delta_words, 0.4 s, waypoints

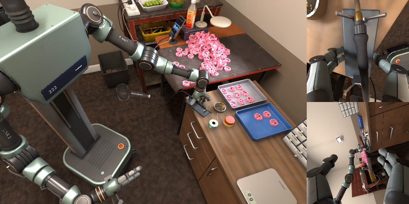R -77 797 242, 83 6 55, -18 97 16, 100, tips 0 -59 146, 12 58 146, -12 58 147. L 276 924 700, 5 100 -2, -78 3 -62, 65, tips 0 44 145, 12 -39 147, -12 -39 146. Camera 1605, 0 79 62, 100 1 0

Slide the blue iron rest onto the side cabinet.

R right 0 open 1t500500500i500500500m500500500 L left 1 tipnear 1 open 13t500508500i500491500m500490500
